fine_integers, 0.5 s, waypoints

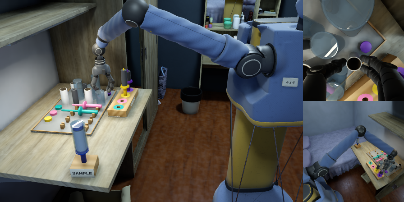R -260 -988 930, 0 0 -100, -48 88 0, 37, tips 0 -31 176, 15 28 178, -15 29 178. Base. Camera 1242 -714 1658, -88 1 -48, 3 100 -2
-26026,-98844,92959,7833,-30396,-36,3687,0,-3092,17637,1517,2832,17836,-1517,2858,17791,0,0,0

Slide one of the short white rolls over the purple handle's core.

-26009,-98921,94539,7774,-30415,-49,3240,0,-2767,17559,1517,2554,17760,-1517,2737,17796,-3,-1,3
